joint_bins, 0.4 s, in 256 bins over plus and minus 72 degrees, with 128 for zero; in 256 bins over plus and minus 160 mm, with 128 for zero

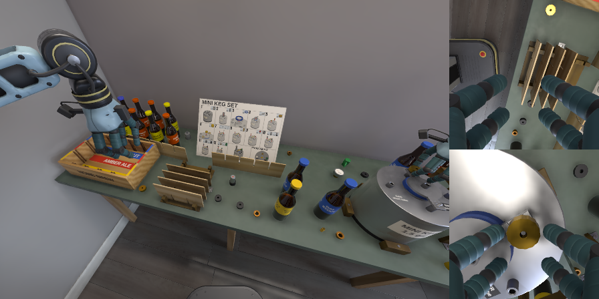R joints 106 69 -114 42 -79 89 -166, 447 -650 953, 0 1 -100, 74 -68 0, 35, tips 19 -26 131, 19 25 131, -19 25 131, -19 -25 131. L joints 122 60 -104 107 -71 99 46, 438 262 1072, 0 0 -100, 100 0 0, 30, tips 18 23 131, 19 -23 131, -19 -23 131, -19 23 131. Torso joints 667. Base. Head 0 45. Camera 135 -1 1370, 70 0 -71, 0 -100 0

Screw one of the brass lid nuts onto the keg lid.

128 128 128 128 128 128 128 57 128 132 128 128 124 128 128 124 128 128 131 128 128 128 128 128 128 128 128 71 128 128 128 128 128 128 128 128 128 128 128 128 128 128 128 128 128 128
